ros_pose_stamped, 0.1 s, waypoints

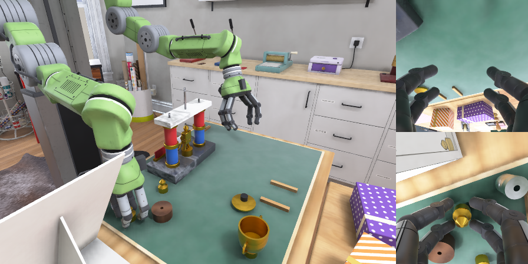R 583 -260 24, 0 0 -100, -95 31 0, 21, tips 18 -19 147, 18 18 147, -18 18 147, -18 -18 146. L 669 151 113, 38 -20 -90, 48 88 0, 68, tips 18 42 146, 18 -42 146, -18 -42 147, -18 42 146. Base. Camera 935 -497 424, -50 74 -45, 83 56 -1
right_pose: {position: {x: 0.5831, y: -0.2603, z: 0.0242}, orientation: {x: 0.588, y: -0.809, z: 0.000, w: 0.001}}
right_gripper: {position: 0.0207}
right_thumb: {thumb_x: 0.0180, thumb_y: -0.0185, thumb_z: 0.1466}
right_index: {index_x: 0.0184, index_y: 0.0182, index_z: 0.1468}
right_middle: {middle_x: -0.0184, middle_y: 0.0184, middle_z: 0.1468}
right_ring: {ring_x: -0.0184, ring_y: -0.0185, ring_z: 0.1463}
left_pose: {position: {x: 0.6694, y: 0.1506, z: 0.1130}, orientation: {x: 0.240, y: 0.945, z: -0.053, w: 0.216}}
left_gripper: {position: 0.0678}
left_thumb: {thumb_x: 0.0180, thumb_y: 0.0418, thumb_z: 0.1463}
left_index: {index_x: 0.0184, index_y: -0.0419, index_z: 0.1462}
left_middle: {middle_x: -0.0184, middle_y: -0.0419, middle_z: 0.1466}
left_ring: {ring_x: -0.0184, ring_y: 0.0417, ring_z: 0.1465}
base: {forward: 0.0000, left: 0.0000, turn_left: 0.000}

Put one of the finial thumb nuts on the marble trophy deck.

right_pose: {position: {x: 0.5835, y: -0.2604, z: 0.0254}, orientation: {x: 0.593, y: -0.805, z: 0.002, w: 0.001}}
right_gripper: {position: 0.0109}
right_thumb: {thumb_x: 0.0181, thumb_y: -0.0136, thumb_z: 0.1466}
right_index: {index_x: 0.0184, index_y: 0.0125, index_z: 0.1468}
right_middle: {middle_x: -0.0184, middle_y: 0.0128, middle_z: 0.1468}
right_ring: {ring_x: -0.0184, ring_y: -0.0144, ring_z: 0.1463}
left_pose: {position: {x: 0.6699, y: 0.1504, z: 0.1128}, orientation: {x: 0.240, y: 0.945, z: -0.053, w: 0.216}}
left_thumb: {thumb_x: 0.0180, thumb_y: 0.0420, thumb_z: 0.1463}
left_index: {index_x: 0.0184, index_y: -0.0424, index_z: 0.1462}
left_ring: {ring_x: -0.0184, ring_y: 0.0421, ring_z: 0.1465}
base: {forward: 0.0000, left: 0.0000, turn_left: -0.001}
